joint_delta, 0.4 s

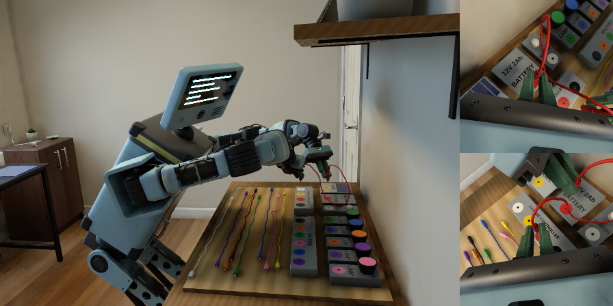R joints 141 6 -100 87 89 -43 27, 559 160 150, 33 58 -74, 88 -48 1, 11. L joints 123 46 -79 84 105 -61 -25, 666 191 143, 35 -58 -74, -86 -51 0, 11. Torso joints 290. Base. Camera 588 -1313 631, -20 95 -25, 98 19 -6

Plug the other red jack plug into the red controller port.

R493500484511481514518489 L493501499501498505497489 B500500500
